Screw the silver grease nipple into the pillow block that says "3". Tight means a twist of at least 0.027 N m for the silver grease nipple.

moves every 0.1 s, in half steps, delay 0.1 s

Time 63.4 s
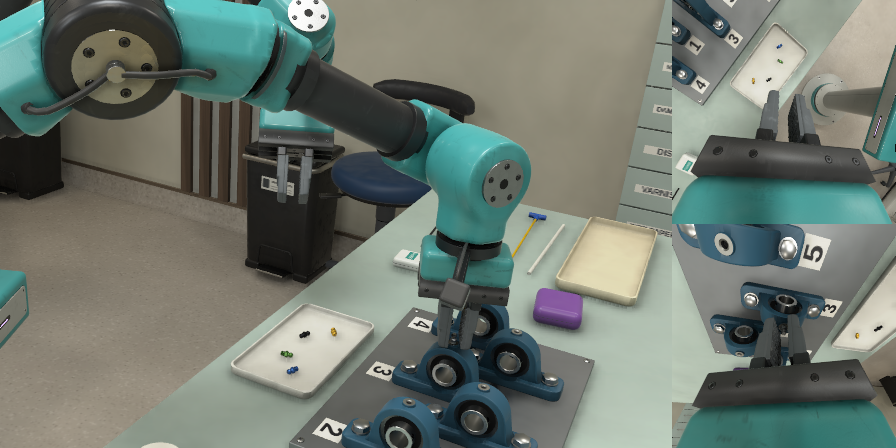C522 R541609440500600500401500489013 L492586481502578437400500496016

R500500500501394502500
R500500500501396502500
R500500500502394499500
R500500500502394499500
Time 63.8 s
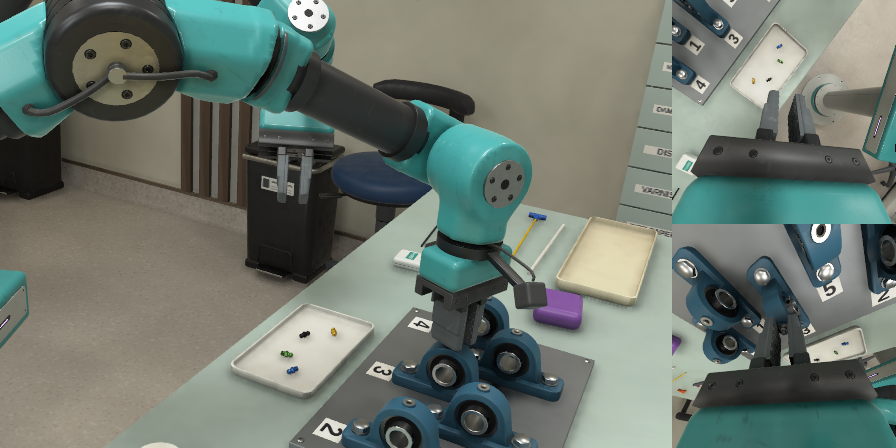C522 R541610440500600500438500421013 L492586481502578437400500496016

R500500500500396500500
R500500500500396500500
R500500500500396500500
R500500500501396502500
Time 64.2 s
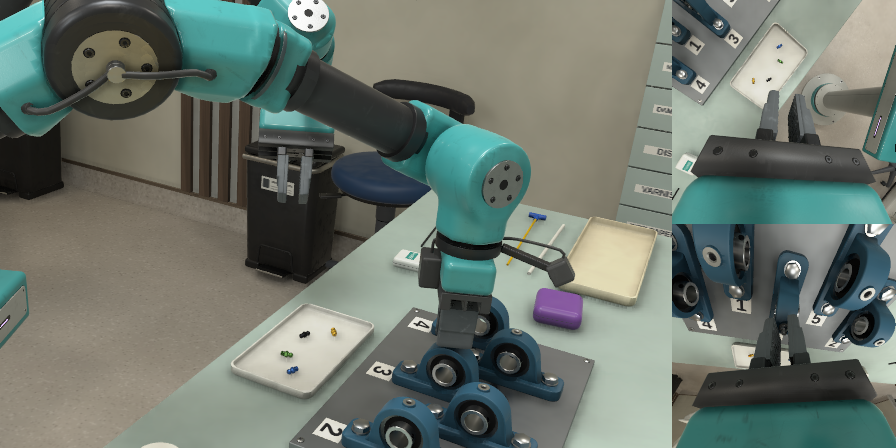C522 R541609440500600500513500401013 L492586481502578437400500496016

R500500500501394502500
R500500500502396499500
R500500500502394499500
R500500500500396500500
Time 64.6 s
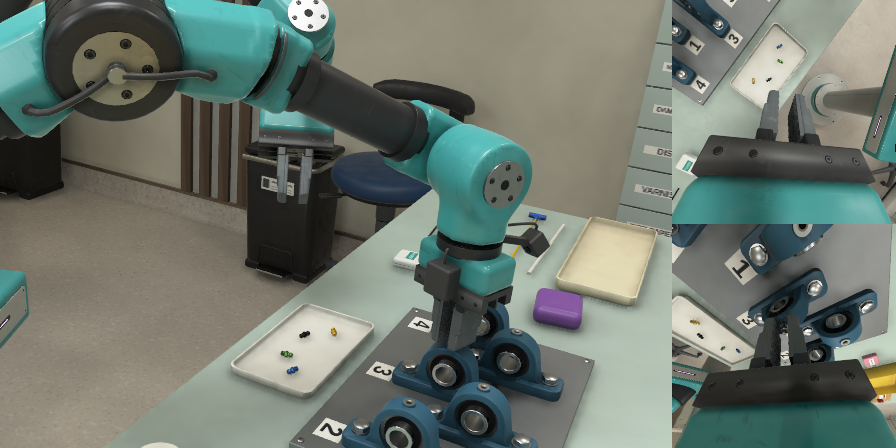C522 R541610440500600501579500439013 L492586481502578437400500496016

R500500500500394500500
R500500500500396500500
R500500500500396500500
R500500500502394499500
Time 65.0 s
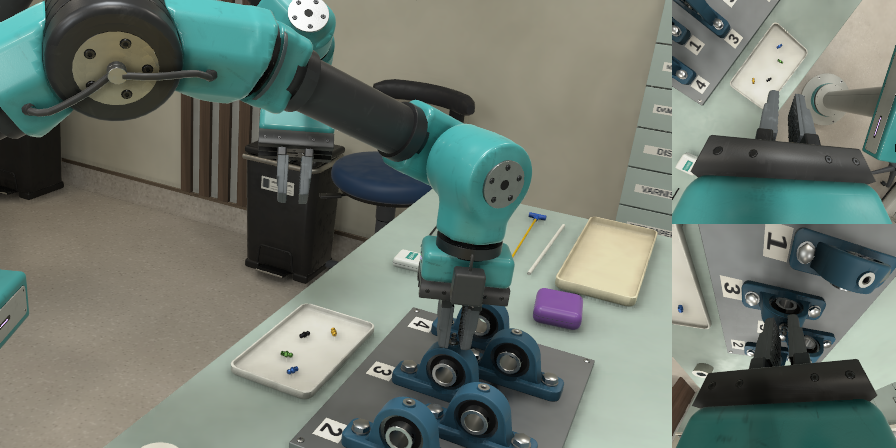C522 R541610440500600500599500514013 L492586481502578437400500496016

R500500500502396499500
R500500500500394500500
R500500500500396500500
R500500500501400502500
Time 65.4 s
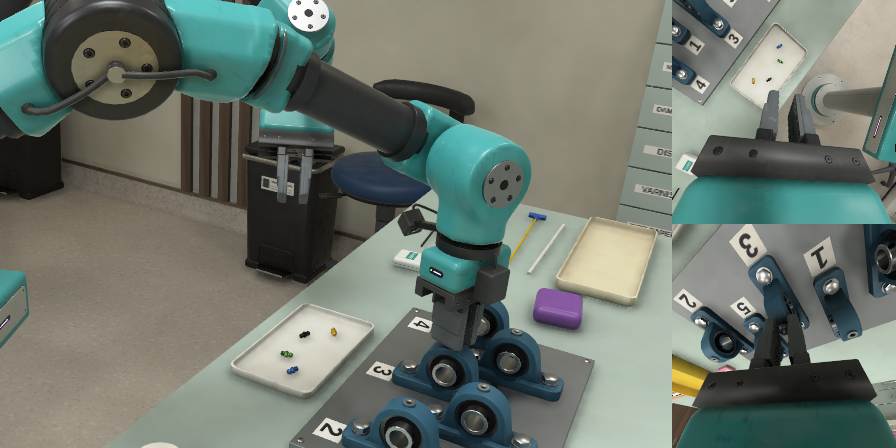C522 R541610440500600500560500580013 L492586481502578437400500496016

R500500500500434500500
R500500500500476500500
hold
hold
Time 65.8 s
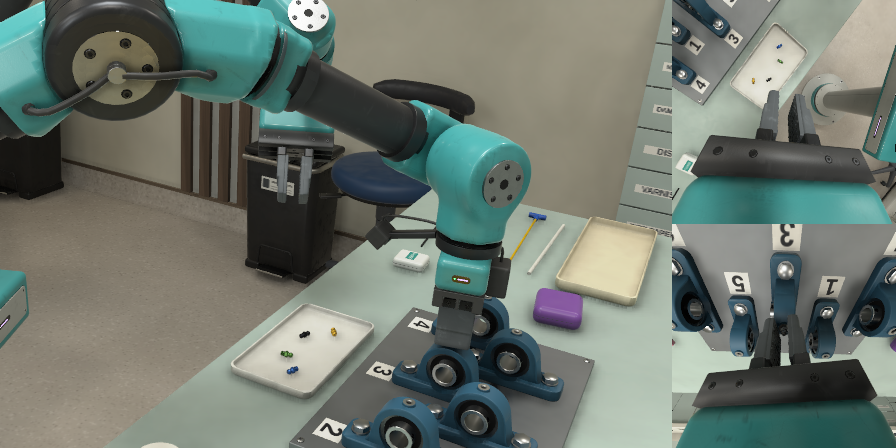C522 R541609440500600500524500597013 L492586481502578437400500496016

R500500500500500500487
hold
hold
hold
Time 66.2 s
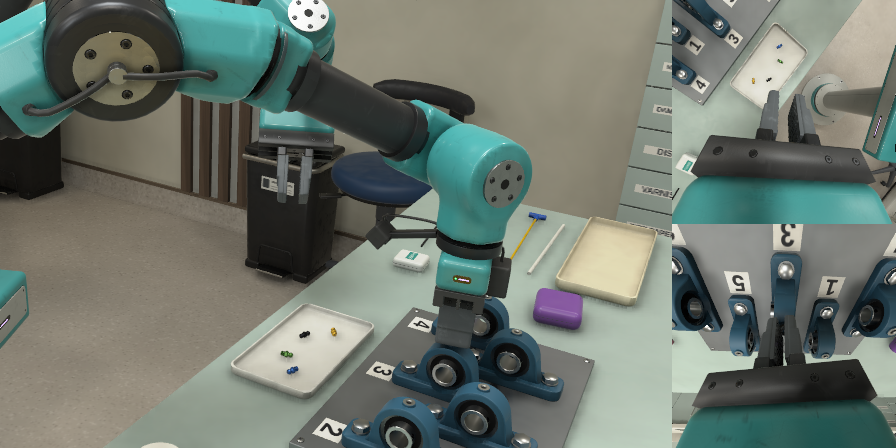C522 R541610440500600500524500597006 L492586481502578437400500496016

R500500500500506500500
R500500500500540500500
R500500500500580500500
R500500500500600500500
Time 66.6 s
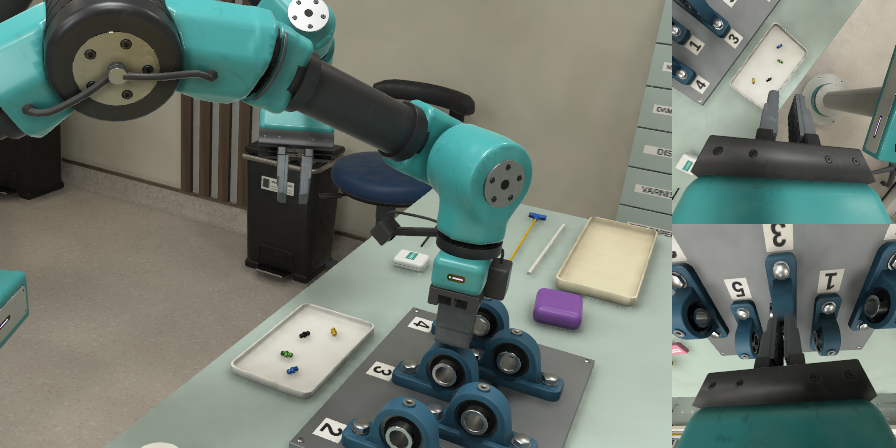C522 R541610440500600500551500586006 L492586481502578437400500496016

R500500500499606498500
R500500500497606499500
R500500500498606501500
R500500500500606500500
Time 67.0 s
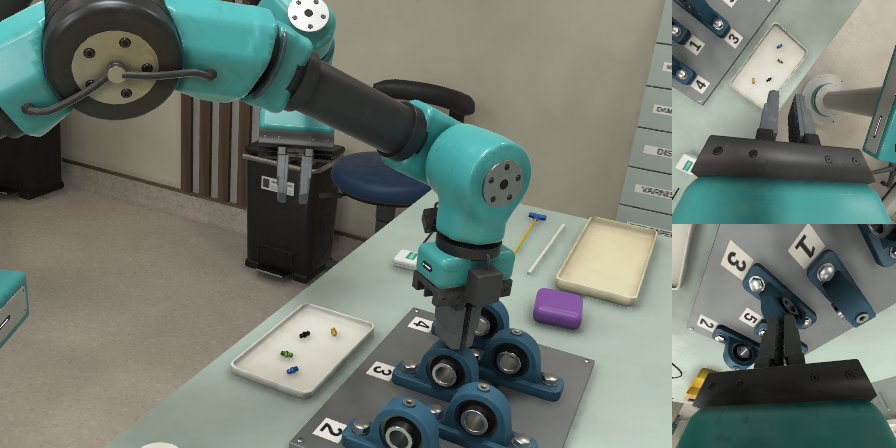C522 R541610440500600500597500523006 L492586481502578437400500496016

R500500500500604500500
R499500498498604501500
R499500498498606501500
R499500498498604501500
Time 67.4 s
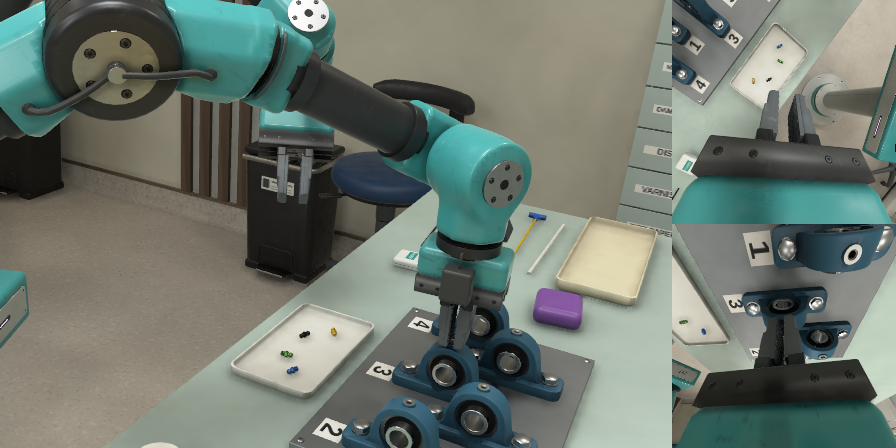C522 R541610440500600500585500447006 L492586481502578437400500496016

R499500498500604500500
R499500498500606500500
R499500498498606501500
R499500498498606501500
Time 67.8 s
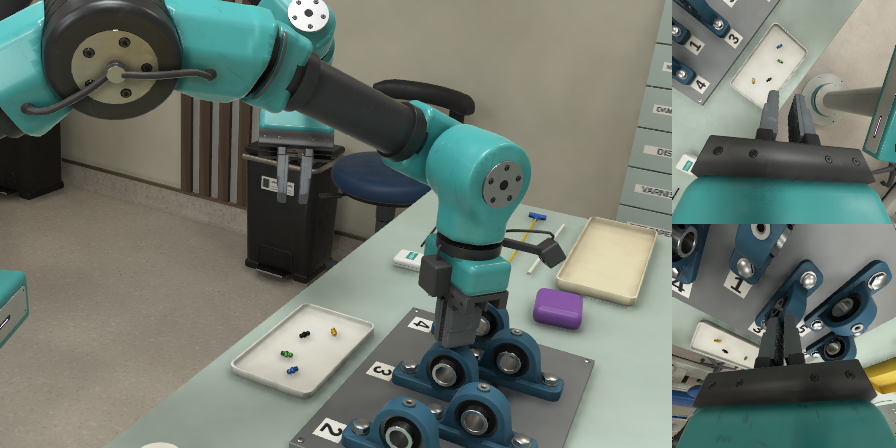C522 R541610440501600500522500402006 L492586481502578437400500496016

R500500500498606501500
R498500501500604500500
R498500501500604500500
R498502501500604500500
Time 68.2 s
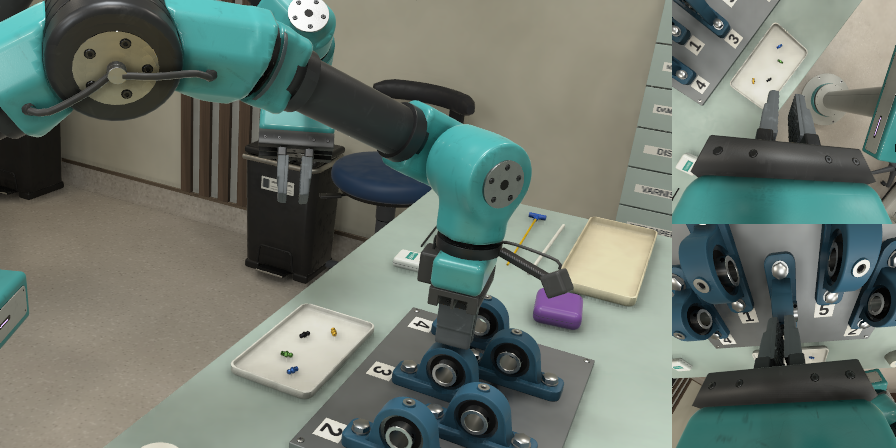C522 R541610440501600500446500416006 L492586480502578437400500496016

R500502500498606501500
R498502501500606500500
R498502501500604500500
R500502500500606500500
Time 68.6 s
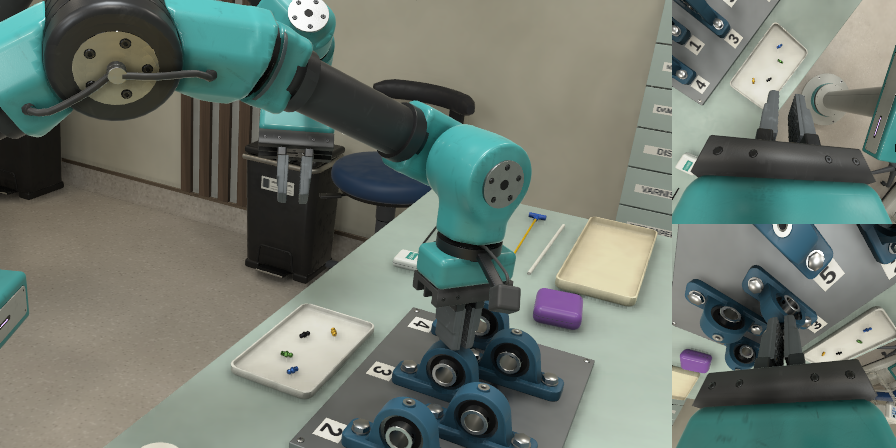C522 R541610440500600500402500480006 L492586481502578437400500496016

R500502500500606500500
R500502500500606500500
R500502500500606500500
R501502502498582501500
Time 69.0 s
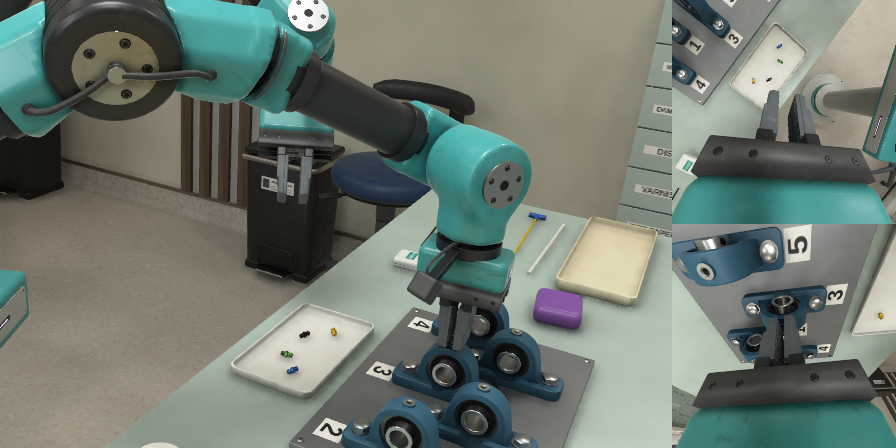C522 R541610440500600500417500556006 L492586481502578437400500496016

R501502502498538501500
hold
hold
R500502500502498499510
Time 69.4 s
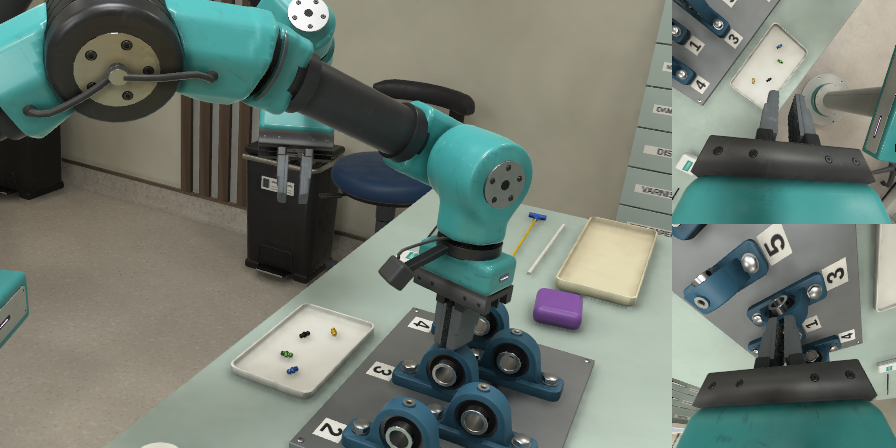C522 R541610440499600499428500570006 L492586480502578437400500496016

R500502500502498499506
hold
R500500500500500500500
R500498500500494500500
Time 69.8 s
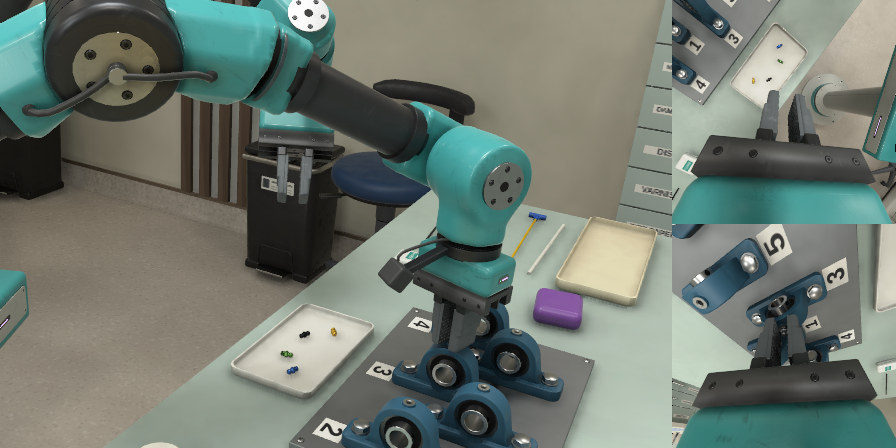C522 R541610440500600500428500569012 L492586481502578437400500496016

R500498500500456500500
R500500500500416500500
R500500500500398500500
R500500500502396499500
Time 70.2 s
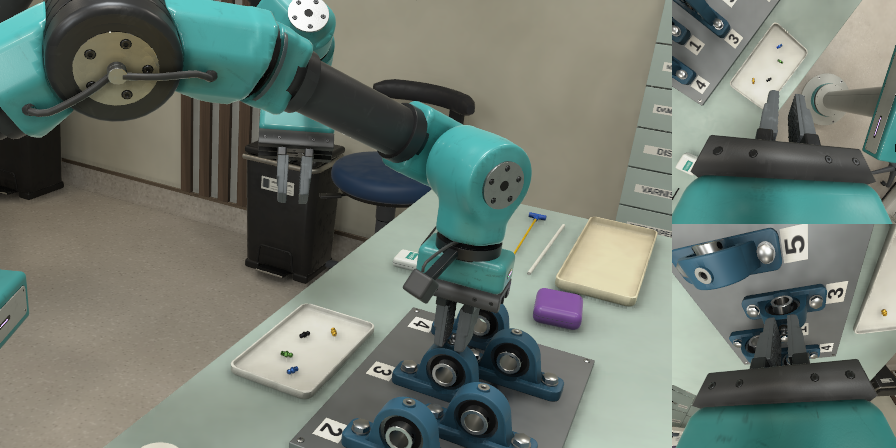C522 R541610440500600500403500524012 L492586481502578437400500496016

R500500500502396499500
R500500500500394500500
R501500502500394500500
R500500500501394502500
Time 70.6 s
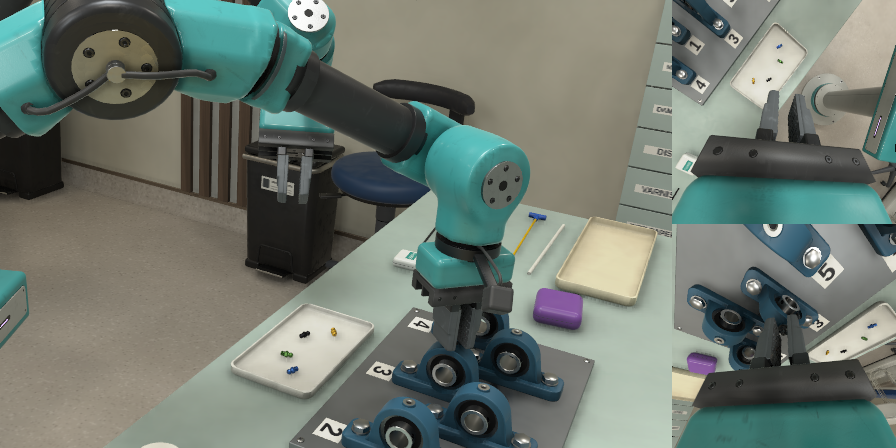C522 R541610440501600500414500448012 L492586481502578437400500496016

R500500500501394502500
R502500499500396500500
R500500500502396499500
R500500500502396499500
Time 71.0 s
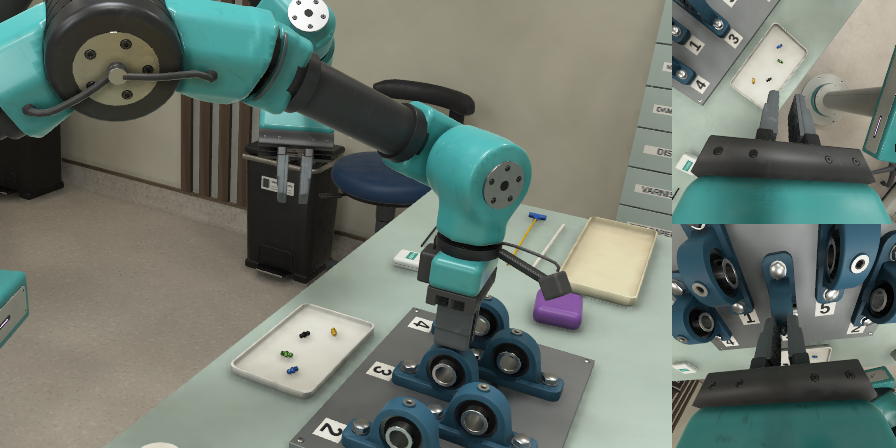C522 R541610440500600500477500403012 L492586481502578437400500496016

R500500500500394500500
R500500500500394500500
R500500500500394500500
R500500500500396500500
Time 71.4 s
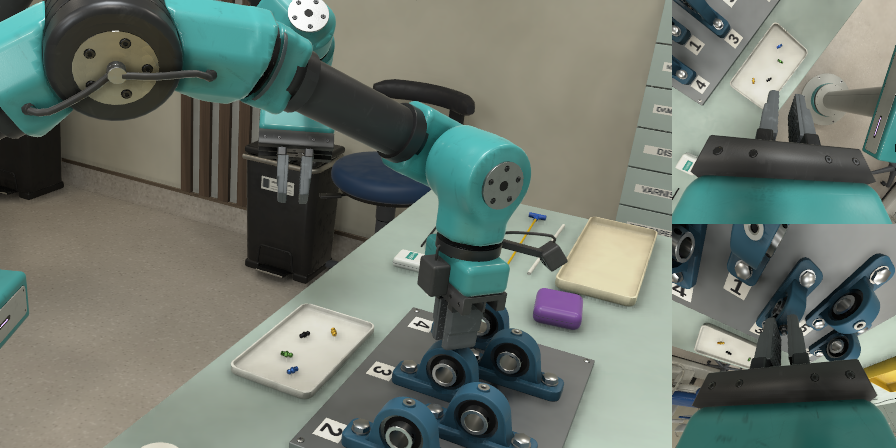C522 R541610440500600500554500416012 L492586481502578437400500496016

R500500500501396502500
R500500500501396502500
R500500500500396500500
R500500500502396499500
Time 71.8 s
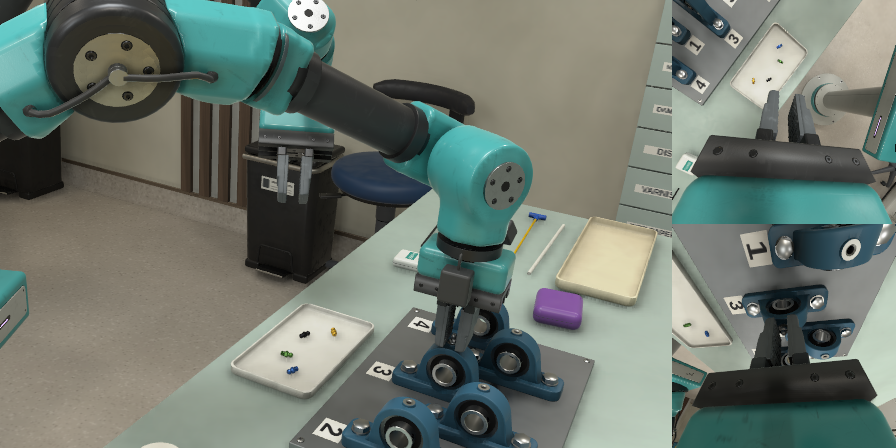C522 R541610440500600500598500479012 L492586481502578437400500496016

R500500500502396499500
R500500500500394500500
R500500500500394500500
R500500500500394500500
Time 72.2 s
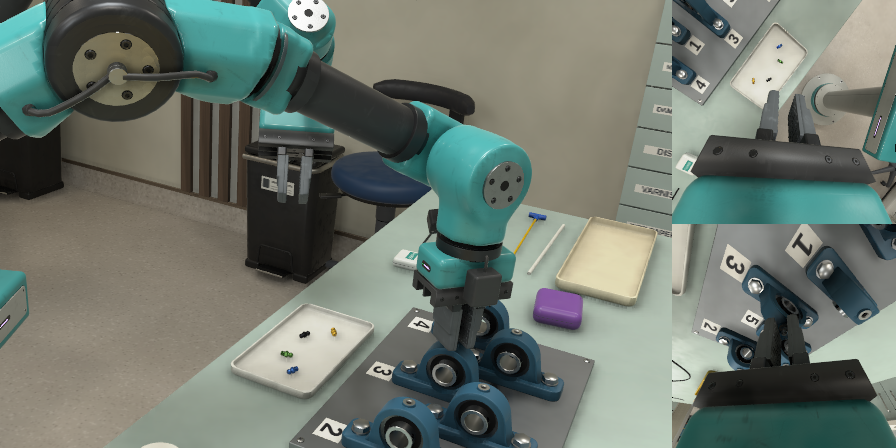C522 R541610440500600500583500555012 L492586481502578437400500496016

R500500500502396499500
R500500500503396501500
R499500498500422500500
R500500500500466500500
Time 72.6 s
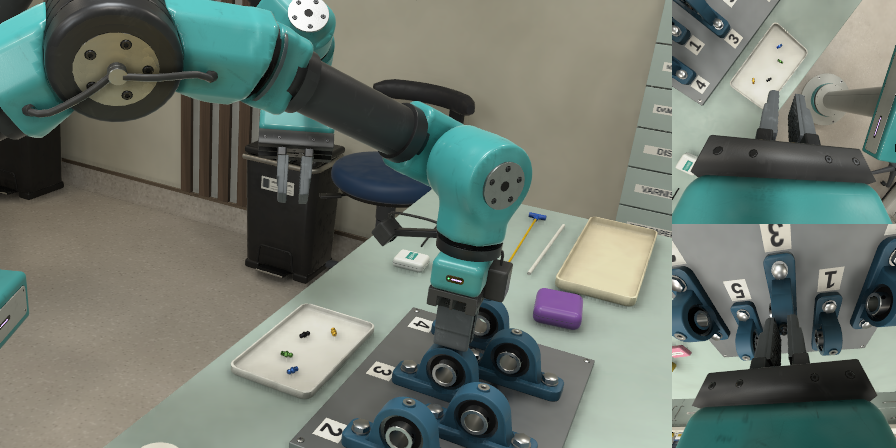C522 R541610440500600500527500596012 L492586481502578437400500496016

hold
R500500500500500500500
R500500500500500500488
hold
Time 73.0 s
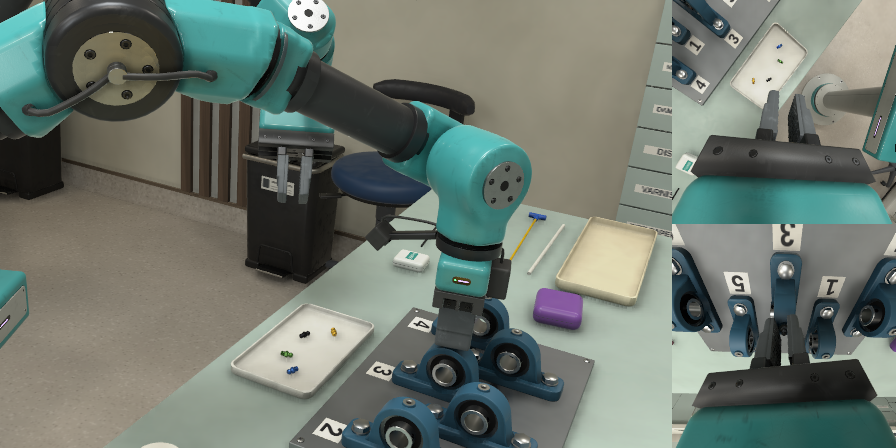C522 R541610440500600500524500597008 L492586481502578437400500496016

hold
hold
hold
R500500500500528500500
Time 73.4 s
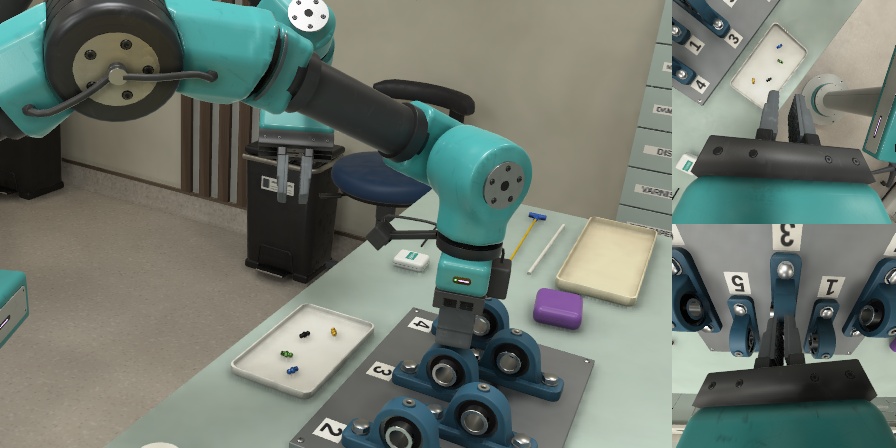C522 R541610440500600500524500597006 L492586481502578437400500496016

R500500500500572500500
R500500500498598501500
R500500500498606501500
R500500500497608499500
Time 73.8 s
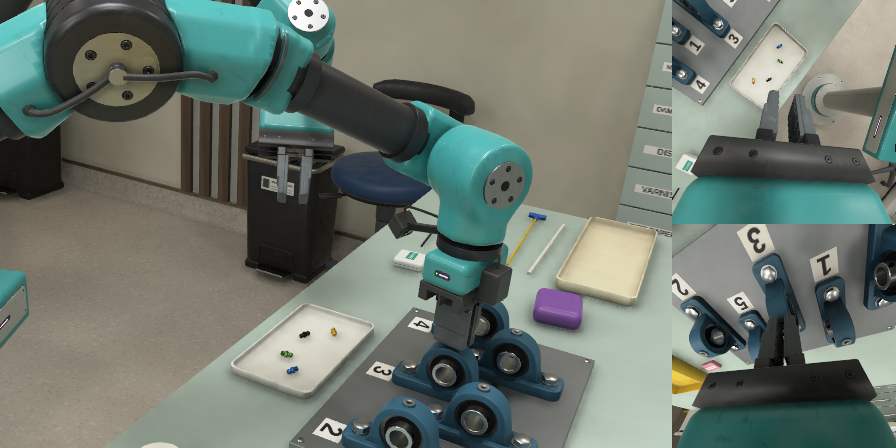C522 R541610440500600500578500562006 L492586481502578437400500496016

R500500500497606499500
R500500500500606500500
R500500500500606500500
R500500500498604501500
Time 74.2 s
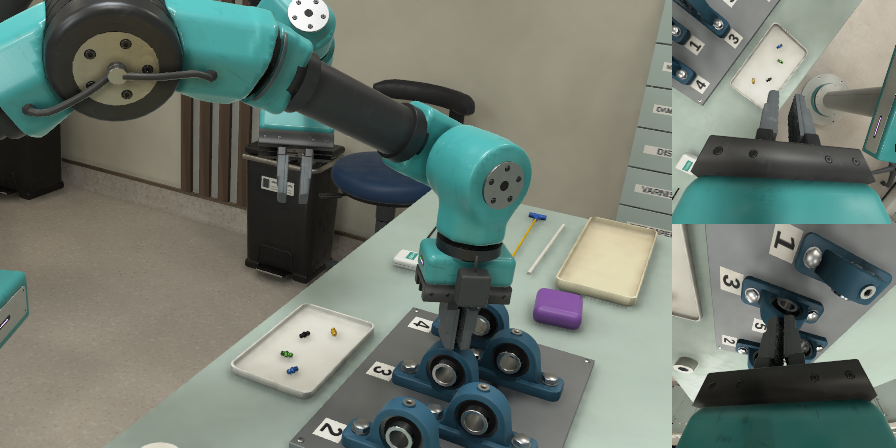C522 R541610440500600500599500487006 L492586481502578437400500496016

R500500500498602501500
R500500500500602500500
R500500500500602500500
R500502500500604500500
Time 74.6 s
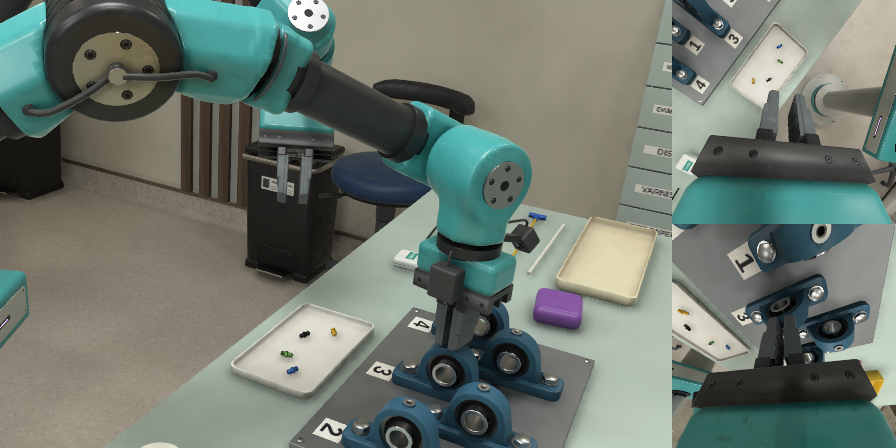C522 R541610440500600500562500422006 L492586481502578437400500496016

R500502500500602500500
R500502500498602501500
R500502500498604501500
R500502500500602500500
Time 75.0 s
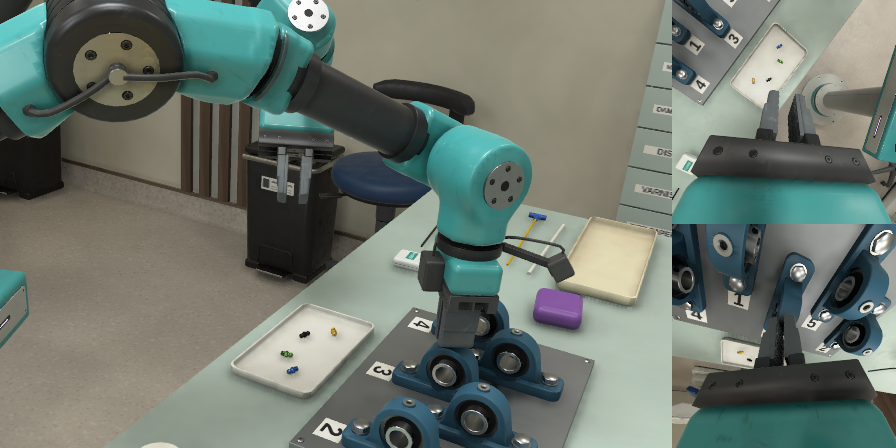C522 R541610440500600500489500401006 L492586481502578437400500496016

R500502500500600500500
R500502500500600500500
R500502500497602499500
R500502500498602501500
